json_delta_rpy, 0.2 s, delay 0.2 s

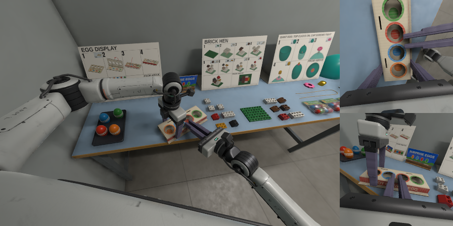R 468 -22 40, 66 70 -26, 73 -69 1, 13. L 443 61 15, -1 0 -100, -69 -73 1, 93. Base. Head 10 50. Camera 144 14 494, 63 11 -77, 18 -98 0

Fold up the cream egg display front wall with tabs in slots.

{"right": {"position": {"x": -5.6, "y": -6.7, "z": 17.3}, "rotation": {"roll": 0.5, "pitch": -0.1, "yaw": 0.0}}, "left": {"position": {"x": 3.3, "y": 2.6, "z": -0.4}, "grip": 0.69}}
